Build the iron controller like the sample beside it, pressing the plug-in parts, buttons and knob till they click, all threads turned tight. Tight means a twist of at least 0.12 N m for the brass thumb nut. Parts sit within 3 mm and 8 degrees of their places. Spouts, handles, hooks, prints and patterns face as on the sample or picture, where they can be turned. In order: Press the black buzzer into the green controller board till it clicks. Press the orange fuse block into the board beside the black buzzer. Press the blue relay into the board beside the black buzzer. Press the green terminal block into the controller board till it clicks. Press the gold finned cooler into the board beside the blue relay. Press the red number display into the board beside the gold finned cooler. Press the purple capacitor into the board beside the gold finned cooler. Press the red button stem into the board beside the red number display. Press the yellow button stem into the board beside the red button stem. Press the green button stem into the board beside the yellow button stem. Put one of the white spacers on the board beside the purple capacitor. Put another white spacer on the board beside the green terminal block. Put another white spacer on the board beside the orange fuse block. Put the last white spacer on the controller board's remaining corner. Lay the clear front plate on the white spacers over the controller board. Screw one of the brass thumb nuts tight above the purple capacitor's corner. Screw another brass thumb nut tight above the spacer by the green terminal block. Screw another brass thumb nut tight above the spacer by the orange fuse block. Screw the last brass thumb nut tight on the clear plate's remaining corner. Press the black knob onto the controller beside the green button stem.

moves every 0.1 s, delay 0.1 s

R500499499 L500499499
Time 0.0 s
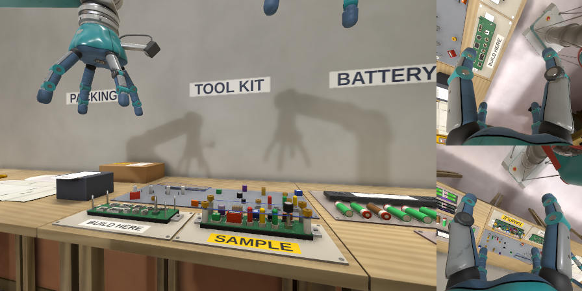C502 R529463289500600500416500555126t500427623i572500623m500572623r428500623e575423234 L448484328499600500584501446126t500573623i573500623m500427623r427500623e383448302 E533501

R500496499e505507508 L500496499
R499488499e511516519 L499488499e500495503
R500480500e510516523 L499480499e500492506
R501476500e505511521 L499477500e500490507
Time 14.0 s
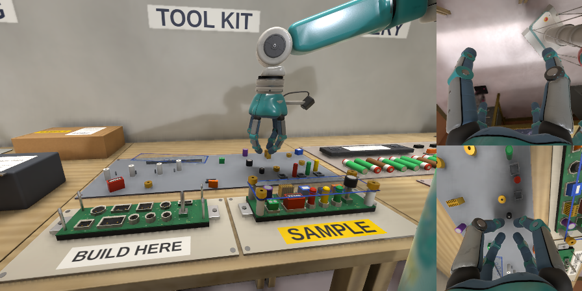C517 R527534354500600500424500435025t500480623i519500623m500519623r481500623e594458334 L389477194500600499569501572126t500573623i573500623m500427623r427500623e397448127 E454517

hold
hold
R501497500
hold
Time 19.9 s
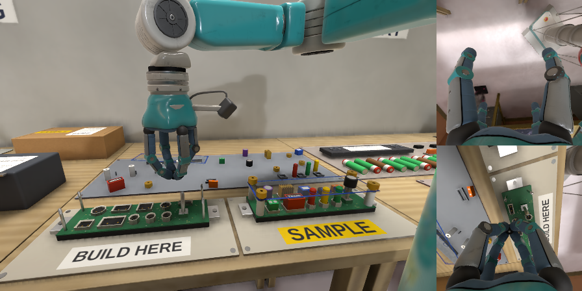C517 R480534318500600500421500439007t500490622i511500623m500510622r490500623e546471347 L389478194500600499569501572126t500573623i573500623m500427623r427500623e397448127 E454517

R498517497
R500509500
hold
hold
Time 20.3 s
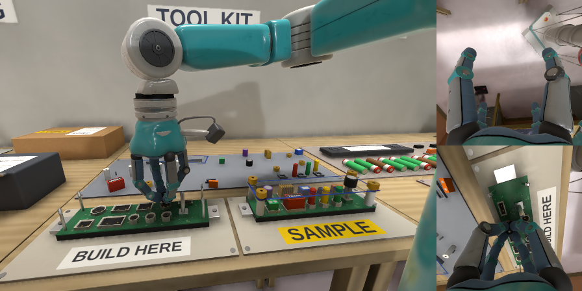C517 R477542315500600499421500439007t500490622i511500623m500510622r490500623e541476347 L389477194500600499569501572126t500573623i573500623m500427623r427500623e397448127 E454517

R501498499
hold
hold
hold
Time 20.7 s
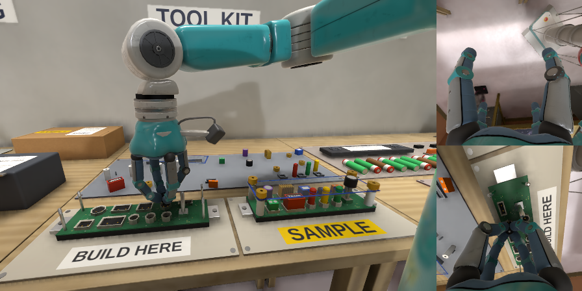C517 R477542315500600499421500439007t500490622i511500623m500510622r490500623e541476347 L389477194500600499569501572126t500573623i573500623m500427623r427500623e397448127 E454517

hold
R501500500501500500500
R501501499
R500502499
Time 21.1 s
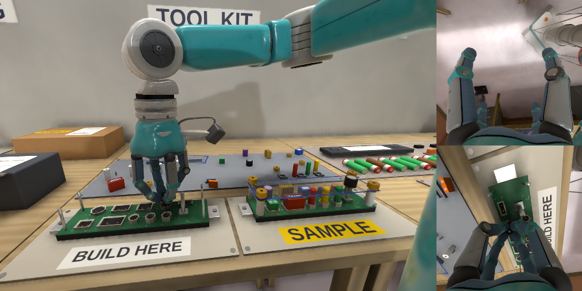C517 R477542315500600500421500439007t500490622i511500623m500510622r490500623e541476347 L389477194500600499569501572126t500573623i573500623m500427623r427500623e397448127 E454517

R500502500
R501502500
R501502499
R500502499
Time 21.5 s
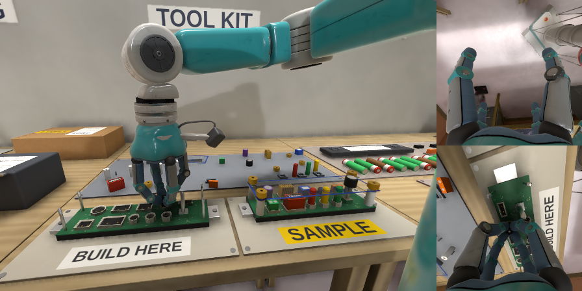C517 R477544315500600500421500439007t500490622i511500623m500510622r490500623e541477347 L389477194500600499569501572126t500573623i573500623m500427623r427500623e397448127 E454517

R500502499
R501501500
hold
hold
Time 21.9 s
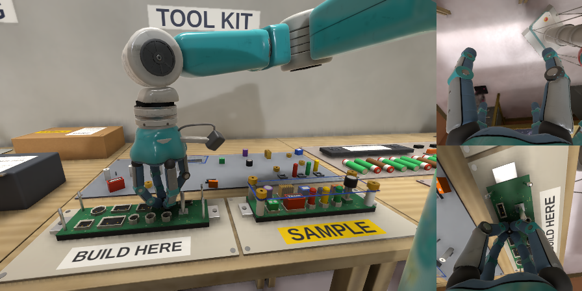C517 R477545315500600500421500439007t500490622i510500622m500510622r490500623e541477347 L389477194500600499569501572126t500573623i573500623m500427623r427500623e397448127 E454517

R501499500t500527479i463500464m500463464r537500465
R501498500t500522484i468500473m500468473r532500474
Rt500508495i487500493m500487493r513500493
R500498499t500499500i501500500m500501500r499500500
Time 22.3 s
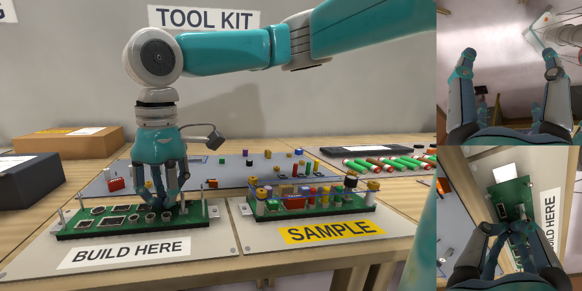C517 R477544315500600500421500439007t500490622i510500622m500510622r490500622e541477347 L389477194500600499569501572126t500573623i573500623m500427623r427500623e397448127 E454517

Rt500498500i502500500m500502500r498500500
Rt500497500i503500500m500503500r497500500
hold
Rt500498500i502500500m500502500
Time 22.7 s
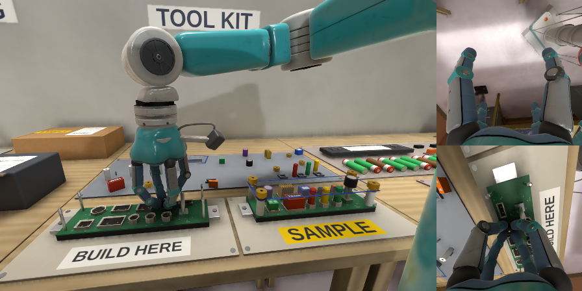C517 R477544315500600500421500439013t500487623i513500623m500513623r487500623e541477347 L389477194500600499569501572126t500573623i573500623m500427623r427500623e397448127 E454517

Rt500499500r498500500
R501498500t500499500i502500500m500502500r498500500
R501493499t500499500r498500500
R501489499
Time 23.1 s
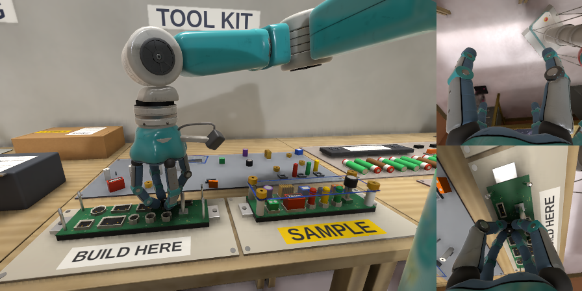C517 R477544315500600500421500439016t500485623i515500623m500515623r486500623e541477347 L389477194500600499569501572126t500573623i573500623m500427623r427500623e397448127 E454517

R501491499r499500500
Rt500499500
hold
Rt500503500i496500500m500497500r504500500
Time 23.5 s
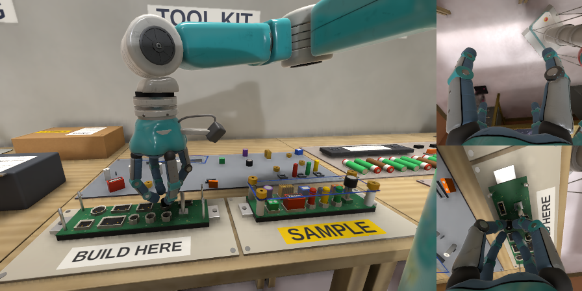C517 R477541315500600500421500439018t500485623i516500623m500516623r484500623e541476347 L389477194500600499569501572126t500573623i573500623m500427623r427500623e397448127 E454517

Rm500496500r505500500
Ri495500500m500496500
Rt500504501i495500500m500495500r505500500
Rt500504501i495500500m500495500r505500500
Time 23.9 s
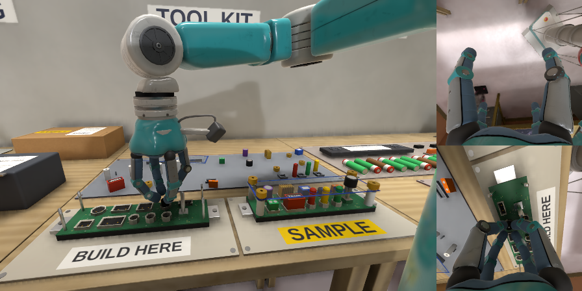C517 R477541315500600500421500439013t500487623i513500623m500513623r488500623e541476347 L389477194500600499569501572126t500573623i573500623m500427623r427500623e397448127 E454517

Rt500504500i495500500m500495500r505500500
Rt500505500i495500500m500495500r506500500
Rt500506500i495500500m500495500r506500500
Ri494500500m500494500
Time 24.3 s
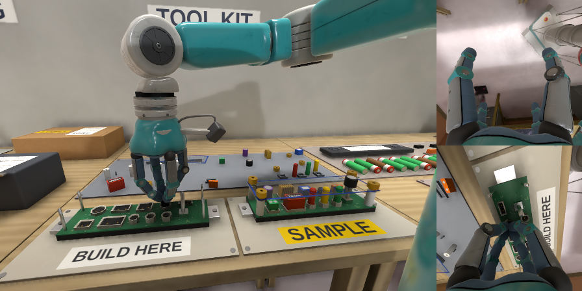C517 R477541315500600500421500439004t500491623i508500624m500509624r492500624e541476347 L389477194500600499569501572126t500573623i573500623m500427623r427500623e397448127 E454517

R500501500t500504498i494500497m500494497r506500497
R500504500t500507496i490500495m500490495r510500495
R501505499i490500495r511500496
R501507499t500512493i482500490m500483490r520500491
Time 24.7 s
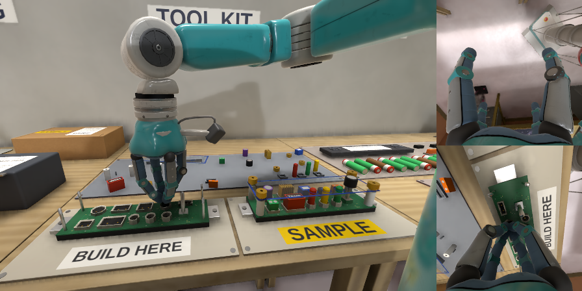C517 R477542315500600500421500439002t500493624i507500625m500508625r493500625e541476347 L389477194500600499569501572126t500573623i573500623m500427623r427500623e397448127 E454517

R501509499t500524483i466500473m500467473r537500474
R501511499t500533471i456500452m500457453r547500451
R501514499t500533470i455500449m500457451r547500448
R501515498i455500448m500460453r547500447
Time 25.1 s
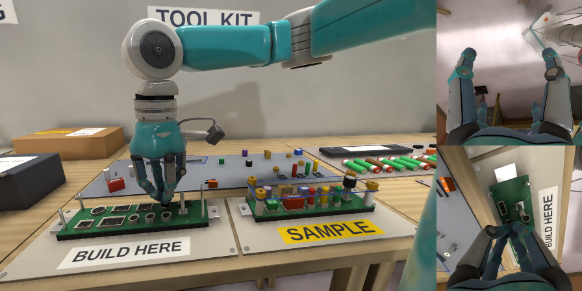C517 R476542316499600501421500439000t500496623i508500625m500504623r494500626e541476347 L389478194500600499569501572126t500573623i573500623m500427623r427500623e397448127 E454517

R501516499t500531471
hold
Rt500527477i459500459m500464463r544500458
Rt500521483i465500469m500470473r537500469
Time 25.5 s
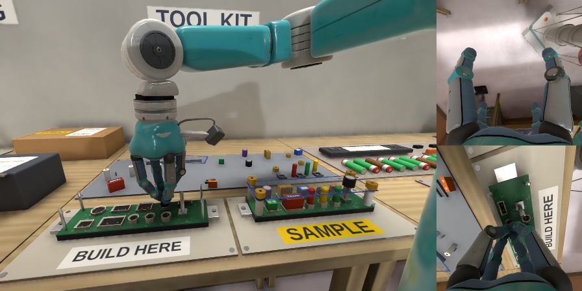C517 R476542316499600502421500439000t500496623i508500625m500504623r494500626e541477347 L389478194500600499569501572126t500573623i573500623m500427623r427500623e397448127 E454517

R501514499t500515489i472500480m500478483r529500480
R501507499499500499500t500509493i481500488m500487490r519500489
R501500499500500500500t500505496i487500492m500492494r513500493
R500498500t500502497i492500494m500496496r507500495
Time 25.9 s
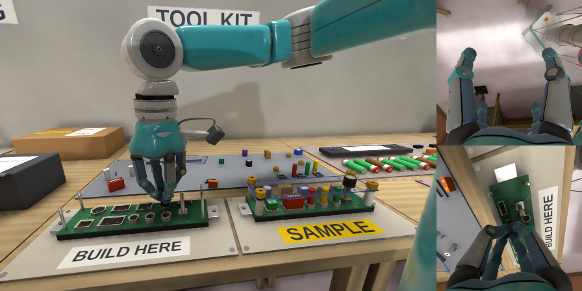C517 R477542315499600501421500439000t500495623i508500625m500505623r494500626e541476347 L389478194500600499569501572126t500573623i573500623m500427623r427500623e397448127 E454517

Rt500495498i501500497m500504498r498500497
Rt500491499i507500499m500510500r491500498
R501499499t500492500m500510501r491500499
hold
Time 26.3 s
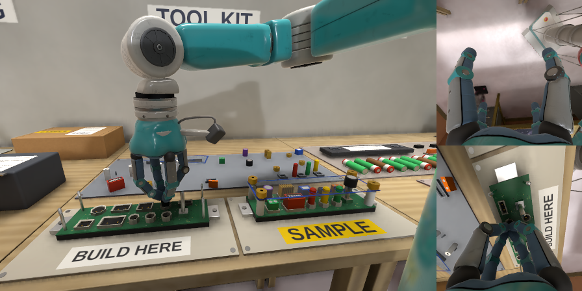C517 R477542315499600502421500439005t500490621i509500623m500508621r492500624e541476347 L389477194500600499569501572126t500573623i573500623m500427623r427500623e397448127 E454517

R501497499m500503501r496500500
R501491500t500500501i501500500
R502484502t500501501m500499500r500500499
R510479509500499500500r501500500
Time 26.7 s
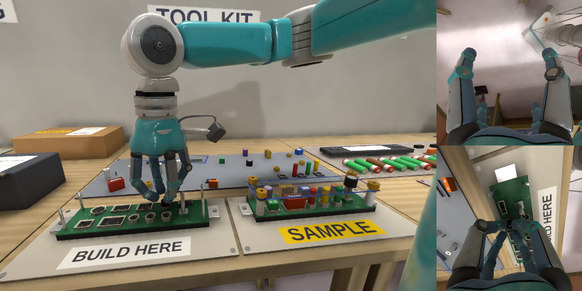C517 R477540315499600501421500439017t500485622i514500623m500515623r485500624e542475347 L389477194500600499570501572126t500573623i573500623m500427623r427500623e397448127 E454517

R519478518t500496500i505500500m500504500r496500500
R528484528500498500500r496500500
R534494534499497499500i504500500
R533500533t500499500m500501500e542490497
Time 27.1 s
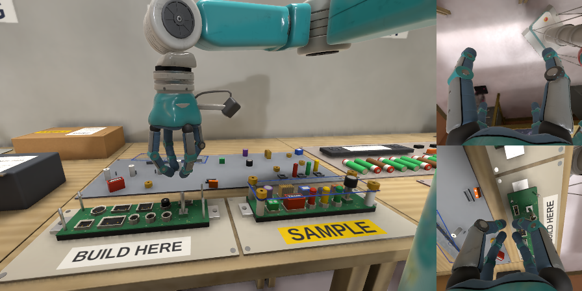C517 R484532323499600501422500438021t500483623i517500623m500517623r483500624e553470348 L389477194500600499569501572126t500573623i573500623m500427623r427500623e397448127 E454517

R529503529500498500500
R519507519
R510510510500500499500
R503507504
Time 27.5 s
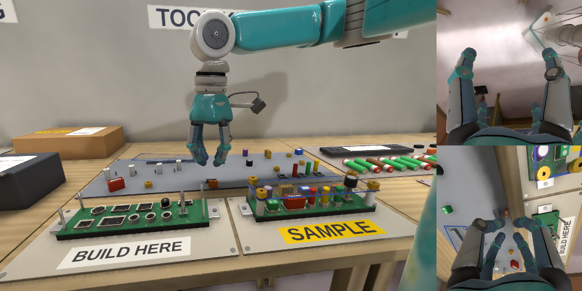C517 R496534335499600500424500435023t500482623i518500623m500518623r481500624e567467346 L389477194500600499569501572126t500573623i573500623m500427623r427500623e397448127 E454517

hold
hold
hold
hold
hold
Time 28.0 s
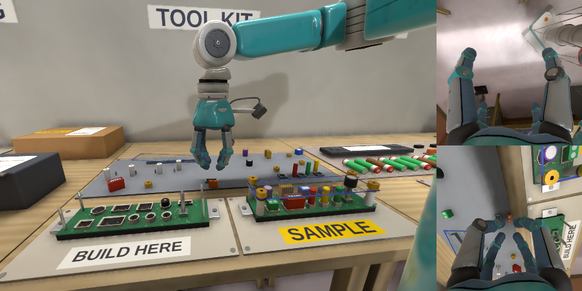C517 R497536336500600500423500436023t500482623i519500623m500518623r481500624e568468346 L389477194500600499569501572126t500573623i573500623m500427623r427500623e397448127 E454517

hold
R501505499
R500513499
R500519499
R500520500t500504501i495500500m500497501r505500500
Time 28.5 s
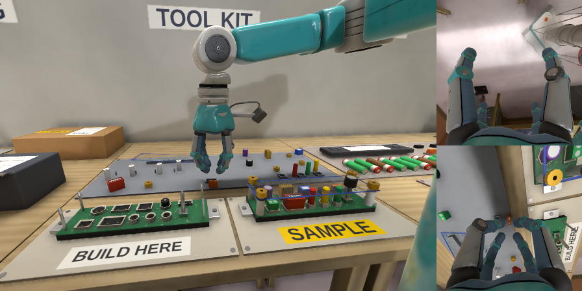C517 R497539336500600500423500436023t500482623i519500623m500518623r481500624e567470346 L389477194500600499569501572126t500573623i573500623m500427623r427500623e397448127 E454517

R501516500m500496501r506500500
R501510500t500505500i494500500m500495500
Rt500506499i494500499m500494499r506500499
R500500499t500504498i496500498m500495498r505500498
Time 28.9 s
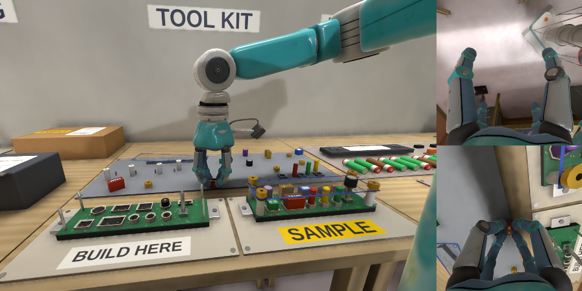C517 R497547336500600500423500436017t500485624i514500624m500515624r486500624e566473347 L389477194500600499569501572126t500573623i573500623m500427623r427500623e397448127 E454517

Rt500510495i486500492m500486492r514500492
Rt500517490i476500484m500476484r524500484
Rt500520486i471500478m500471478r529500478
Rt500519487i473500480m500473481r527500480
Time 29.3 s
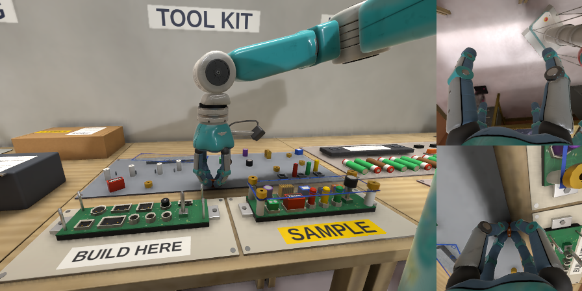C517 R497547336500600500423500436008t500490622i510500622m500511622r490500622e566473347 L389477194500600499569501572126t500573623i573500623m500427623r427500623e397448127 E454517

hold
Rm500473480
hold
R500497500
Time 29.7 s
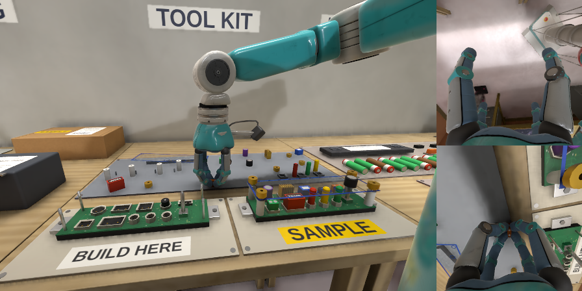C517 R497547336500600500423500436006t500491622i510500622m500510622r490500622e566473347 L389477194500600499569501572126t500573623i573500623m500427623r427500623e397448127 E454517

R500492500500499500500
R500485499
R500475497500498500500
R498468494500497500500
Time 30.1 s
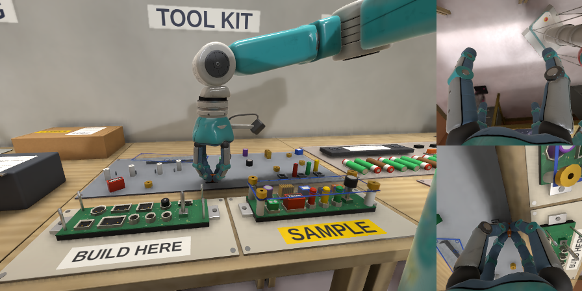C517 R497543336500600500424500435006t500491622i510500622m500510622r490500622e566472346 L389477194500600499569501572126t500573623i573500623m500427623r427500623e397448127 E454517

R491468484500494500500
R485474472500491500500
R480487465500490500500
R479502463500491500500e467503503
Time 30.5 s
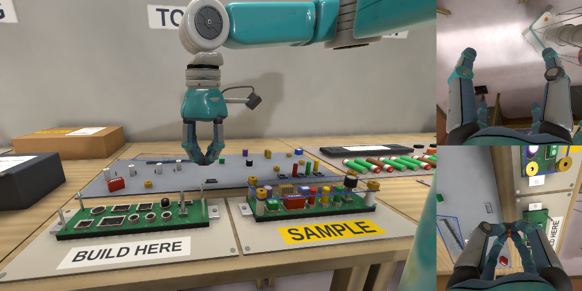C517 R492531327500600500431500427006t500491622i510500622m500510622r490500622e563468347 L389477194500600499569501572126t500573623i573500623m500427623r427500623e397448127 E454517

R483517472500493500500e471510502 Le500501499
R490525483499495500500
R496523492499497500500
R500516497
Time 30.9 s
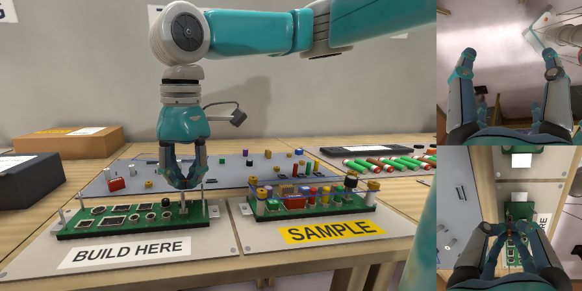C517 R486539317500600500439500421006t500491622i510500622m500510622r490500622e551472348 L389477194500600499569501572126t500573623i573500623m500427623r427500623e397448127 E454517

R500507499
hold
hold
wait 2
R501499500
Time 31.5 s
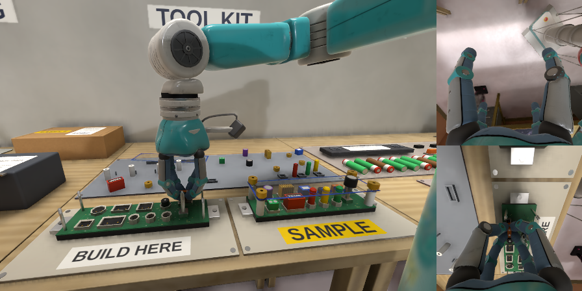C517 R485542317500600500439500421006t500491622i510500622m500510622r490500622e550475348 L389477194500600499569501572126t500573623i573500623m500427623r427500623e397448127 E454517

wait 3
R502499501
R503500501501501500500
R503500500
R501500500
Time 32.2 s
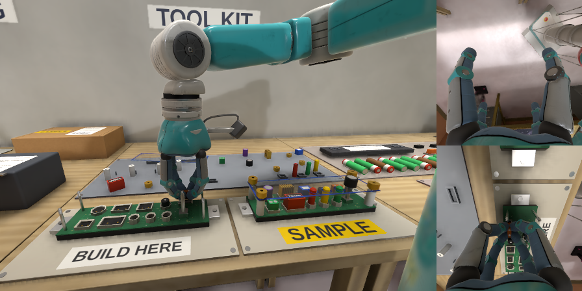C517 R486542317500600500439500421006t500491622i510500622m500510622r490500622e551475348 L389477194500600499569501572126t500573623i573500623m500427623r427500623e397448127 E454517

R500501500
R501502499
R501502499
R500502500
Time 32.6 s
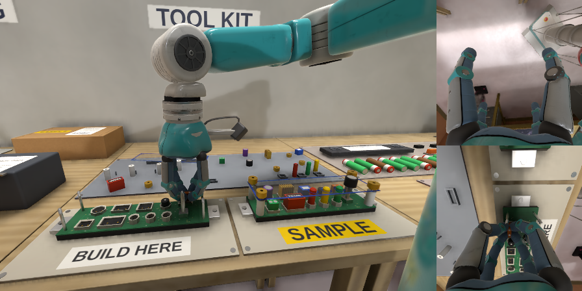C517 R486543317500600500439500421006t500491622i510500622m500510622r490500622e551475348 L389477194500600499569501572126t500573623i573500623m500427623r427500623e397448127 E454517

R500501500
hold
hold
R501499500t500525480i465500467m501464466r535500467
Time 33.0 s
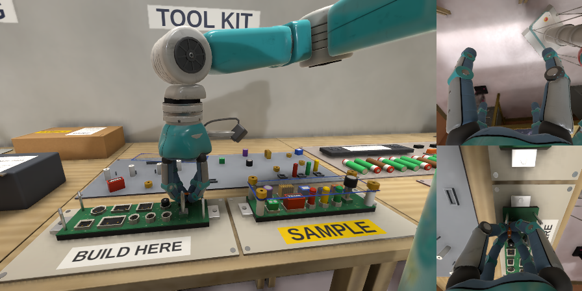C517 R486543317500600500439500421006t500491621i510500622m500510622r490500622e551475348 L389477194500600499569501572126t500573623i573500623m500427623r427500623e397448127 E454517

Rt500521485i470500475m500469475r530500475
R500498500t500507496i488500494m500488494r512500494
Rt500499500i501500500m500501500r499500500
Rt500497500i502500500m500502500r498500500
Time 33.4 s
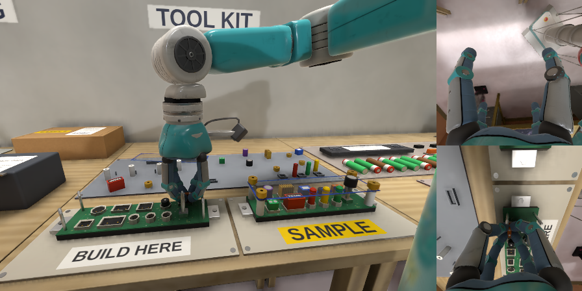C517 R486543317500600500439500421007t500490622i510500622m500510622r490500622e551475348 L389477194500600499569501572126t500573623i573500623m500427623r427500623e397448127 E454517

Rt500497500i503500500m500504500r497500500
Ri503500500r497500500
Ri502500500
Rt500499500i502500500m500502500r498500500
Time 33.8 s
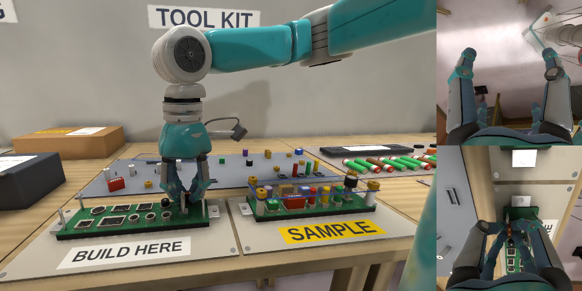C517 R486543317500600500439500421014t500487622i514500622m500514622r487500622e551475348 L389477194500600499569501572126t500573623i573500623m500427623r427500623e397448127 E454517

Rm500501500
R500494499
R500489498t500502501i498500501m500498501r502500501
R500491499
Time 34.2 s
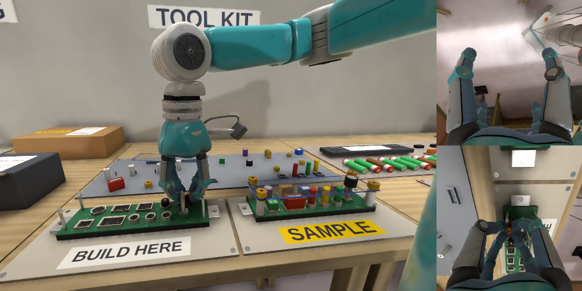C517 R486542317500600500439500421015t500486622i515500622m500515622r486500622e551475348 L389477194500600499569501572126t500573623i573500623m500427623r427500623e397448127 E454517

Rt500503501i497500501m500497501r503500501
Rt500504500i496500500m500496500r504500500
Rt500504500i495500500m500495500r505500500
Rt500504500i495500500m500495500r505500500
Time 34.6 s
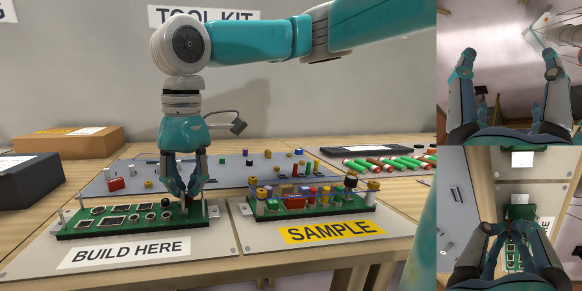C517 R486540317500600500439500421009t500490623i512500623m500512623r489500623e551474348 L389477194500600499569501572126t500573623i573500623m500427623r427500623e397448127 E454517

Rt500504500i495500500m500495500r505500500
Rt500504500i495500500m500495500r505500500
Rt500505500i494500500m500494500r506500500
R500501499t500507496i489500494m500489494r511500494
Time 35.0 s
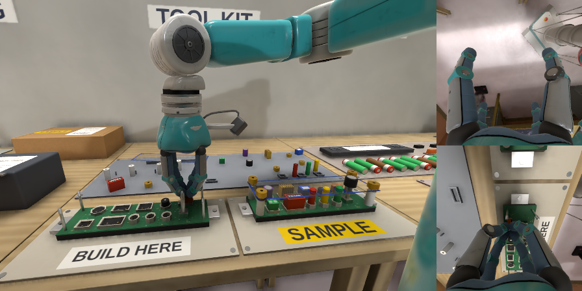C517 R486540317500600500439500421002t500493624i508500624m500508624r492500624e551474348 L389477194500600499569501572126t500573623i573500623m500427623r427500623e397448127 E454517

R500504499t500521486i470500478m500471478r530500477
R500507500t500531473i458500457m500460458r542500457
R500509500t500534469i456500451m500459453r542500451
R500511500m500460455r542500452
